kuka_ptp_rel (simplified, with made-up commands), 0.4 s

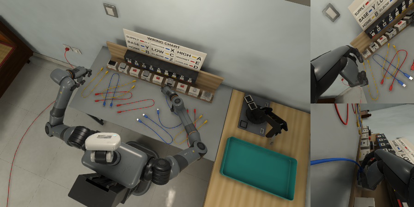R joints 42 44 -67 77 -38 6 50, 667 -42 833, 72 12 -69, 6 97 24, 3, tips 17 32 107, 25 57 109, 6 45 63, -14 43 57. L joints -11 54 43 137 69 -99 17, 401 440 1086, 0 0 -100, -100 0 0, 16, tips 18 -24 107, 26 -69 108, 6 -44 75, -13 -40 67. Torso joints 645. Base. Camera 95 -193 2108, 31 14 -94, 41 -91 0

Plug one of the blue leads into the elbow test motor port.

R: PTP_REL {A1 0.99, A2 -1.38, A3 0.26, A4 -2.91, A5 0.66, A6 1.15, A7 -0.36}
R: GRIP(0.0)
L: PTP_REL {A1 0.12, A2 0.17, A3 -0.30, A4 -0.14, A5 -0.10, A6 0.10, A7 0.11}
